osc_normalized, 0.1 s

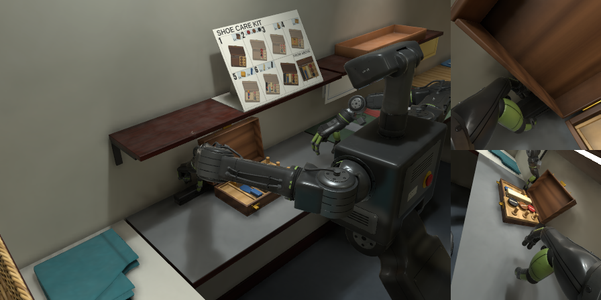R 419 -336 89, 6 8 -100, 63 77 10, 50, tips 15 14 124, 24 79 125, 7 79 125, -10 40 66, -22 38 59. L 689 145 57, 11 2 -99, -99 6 -11, 50, tips 15 -14 124, 24 -79 125, 7 -80 125, -10 -40 66, -21 -39 60. Base. Camera -369 923 913, 65 -59 -48, -70 -72 -6

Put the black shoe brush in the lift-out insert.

[0.001, 0.001, -0.002, 0.000, 0.000, 0.000, -0.06, 0.000, 0.000, 0.000, 0.000, 0.000, 0.000, 0.000, 0.000, 0.000, 0.000, 0.000, 0.000, 0.000, 0.000, 0.000, 0.008, -0.017, -0.016, 0.019, 0.012, 0.012, -0.05, 0.000, 0.000, 0.000, 0.000, 0.000, 0.000, 0.000, 0.000, 0.000, 0.000, 0.000, 0.000, 0.000, 0.000, 0.000, 0.000, 0.000, 0.000]
